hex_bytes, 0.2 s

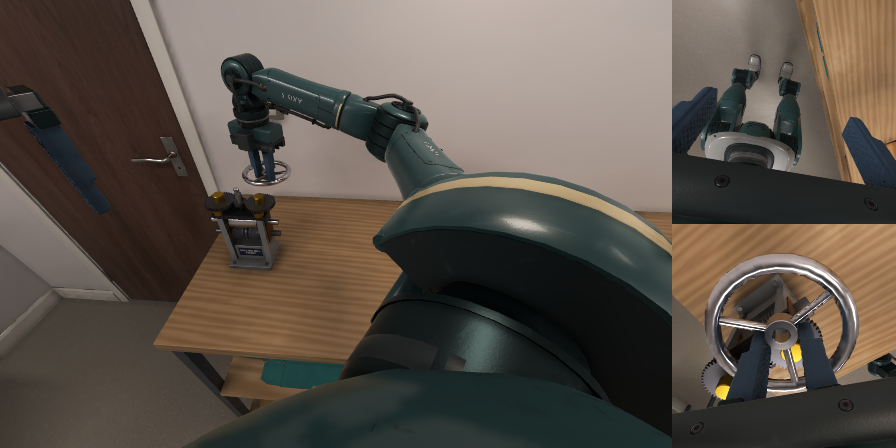R -170 314 537, 0 100 0, 89 0 -45, 26. L -242 127 130, 0 100 0, 58 0 81, 110. Base. Head -54 41. Camera 572, 0 66 75, 100 0 0

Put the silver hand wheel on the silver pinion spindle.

63C6C27A87FD8098F1E8A800800800800800800000800800800800800
